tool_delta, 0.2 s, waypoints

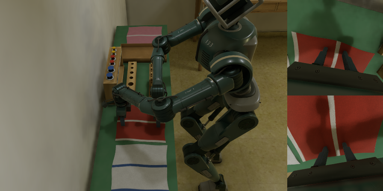R 27 1179 1027, 1 100 -1, 2 1 100, 45. L -155 1179 1043, -1 100 -2, 3 2 100, 46. Base. Camera 1195, -3 69 72, 100 4 0

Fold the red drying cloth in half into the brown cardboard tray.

R500500503 L500500503 B500500500
